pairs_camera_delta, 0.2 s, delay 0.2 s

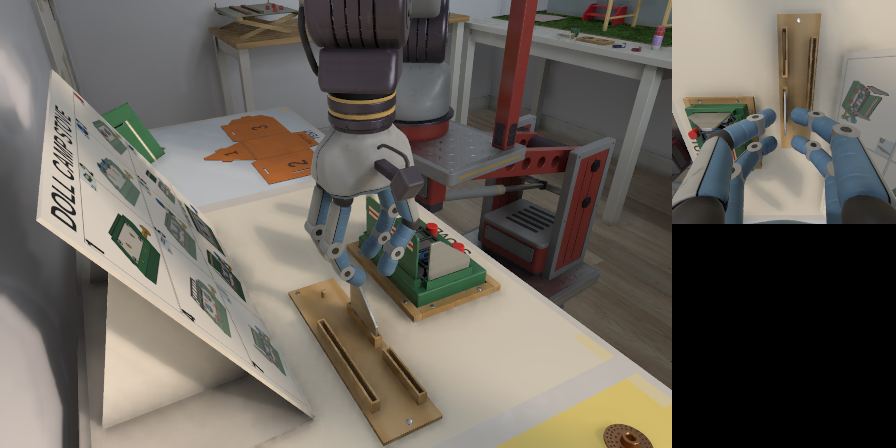R 28 37 510, 4 85 52, -90 26 -36, 15, tips 18 -16 147, 18 16 147, -18 16 147, -18 -16 147. Base. Camera 393, -4 -86 -51

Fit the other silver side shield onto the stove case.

position x=+1 y=+6 z=+3 rotation rx=-0.3 ry=-0.2 rz=+0.0 thumb thumb_x=+0 thumb_y=+0 thumb_z=+0 index index_x=+0 index_y=+0 index_z=+0 middle middle_x=+0 middle_y=-1 middle_z=+0 ring ring_x=+0 ring_y=+0 ring_z=+0 | base forward=+0 left=+0 turn_left=+0.0
